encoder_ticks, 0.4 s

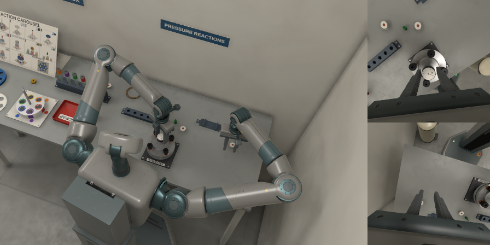R joints 124 60 -105 122 -69 94 45, 472 -321 201, 0 0 -100, -27 96 0, 36. L joints 115 17 -98 127 110 -76 87, 394 9 144, 0 0 -100, -33 -94 0, 51. Torso joints 585. Base. Camera -406 -425 1623, 52 21 -83, 46 -89 6
3458,2734,852,3437,1267,3112,2555,36,3358,2242,939,3495,3295,1181,3033,51,585,0,0,2048

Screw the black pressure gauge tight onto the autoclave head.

3459,2734,852,3436,1268,3113,2555,36,3444,2227,850,3494,3337,1276,3692,51,585,0,0,2048
